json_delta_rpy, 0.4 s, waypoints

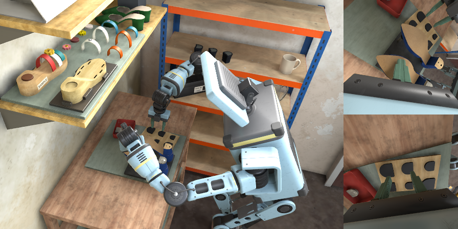R 527 -163 77, 3 0 -100, -98 17 -3, 51. L 595 89 150, -7 -47 -88, -94 -27 22, 0. Base. Camera 374 1098 1283, 5 -75 -66, -99 -12 6

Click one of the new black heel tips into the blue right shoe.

{"right": {"position": {"x": -13.5, "y": -1.2, "z": -10.2}, "rotation": {"roll": 0.1, "pitch": 2.0, "yaw": -5.8}}, "left": {"position": {"x": 0.3, "y": -0.2, "z": -21.9}, "rotation": {"roll": 1.1, "pitch": 1.3, "yaw": 0.1}}, "base": {"forward": -0.1, "left": -0.2, "turn_left": 0.0}}
